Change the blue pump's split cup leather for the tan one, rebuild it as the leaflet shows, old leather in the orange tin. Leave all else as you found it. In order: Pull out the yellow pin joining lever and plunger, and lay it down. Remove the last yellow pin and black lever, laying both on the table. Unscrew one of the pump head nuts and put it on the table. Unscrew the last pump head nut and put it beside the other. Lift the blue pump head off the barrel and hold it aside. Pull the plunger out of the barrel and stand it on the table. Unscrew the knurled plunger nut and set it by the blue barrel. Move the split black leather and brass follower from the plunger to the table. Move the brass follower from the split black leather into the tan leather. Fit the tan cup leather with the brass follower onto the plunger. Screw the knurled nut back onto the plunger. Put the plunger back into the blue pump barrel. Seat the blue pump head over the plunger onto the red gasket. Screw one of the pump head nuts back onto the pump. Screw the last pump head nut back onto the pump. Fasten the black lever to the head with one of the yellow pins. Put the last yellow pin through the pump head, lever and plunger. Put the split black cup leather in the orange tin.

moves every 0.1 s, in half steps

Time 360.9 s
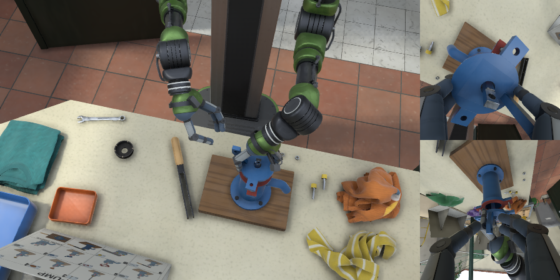C563 R500745381563567461553499585029t500476645i512522646m488523647e467725503 L529764366489599491403487477066t500543643i512458645m488461645e572723459

R522516498497478497500 L501512504
R522514498497476497500
R522512498497478497500
hold
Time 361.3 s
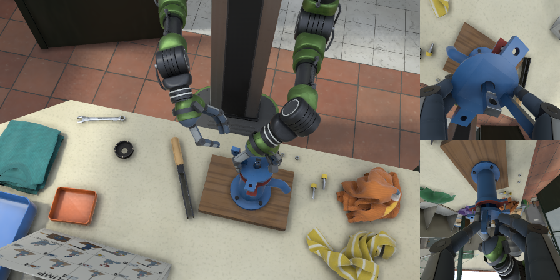C563 R504748381569565468543500590029t500476645i512522646m488523647e468725500 L529765366490599490403488479066t500543643i512458645m488461645e572723459

hold
R502500501 L501498502500500500500
hold
hold
hold
